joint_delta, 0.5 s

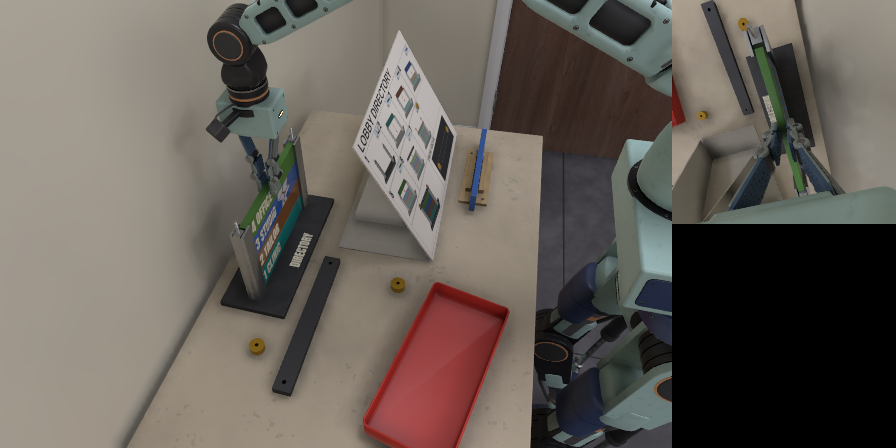R joints 0 56 3 63 -3 61 -87, 671 14 188, 0 0 -100, 100 0 0, 11. Torso joints 439. Base. Camera 309 646 812, 24 -65 -72, -96 -29 -7

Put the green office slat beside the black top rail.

R501471502485500544502489
